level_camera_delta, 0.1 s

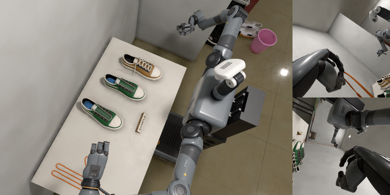R 340 1206 913, -96 7 -26, 20 -50 -84, 4, tips 18 32 108, 25 60 109, 6 44 75, -13 40 67. L -72 892 123, -3 65 76, -22 74 -64, 0, tips 17 -39 108, 24 -50 110, 6 -45 63, -14 -43 56. Base. Camera 1452, 10 93 34, 99 -11 0

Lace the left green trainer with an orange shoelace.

R500500500500500500501t500500500i500500501m500500500r500500500 L516437513511502496500t501493496i500508495m500500501r500500500 B500500500
